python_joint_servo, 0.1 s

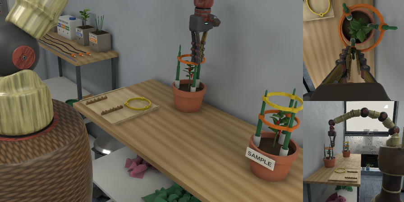R joints -9 43 25 45 0 66 -80, 801 127 1063, 1 0 -100, 100 -2 1, 11. Torso joints 324. Camera -160 -783 1501, 56 70 -44, 79 -61 3
arm.servo_j([-0.161, 0.745, 0.432, 0.791, 0.002, 1.160, -1.392])
arm.gripper.move(0.011)
torso.move(0.324)

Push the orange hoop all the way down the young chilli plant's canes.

arm.servo_j([-0.161, 0.770, 0.448, 0.793, 0.002, 1.123, -1.386])
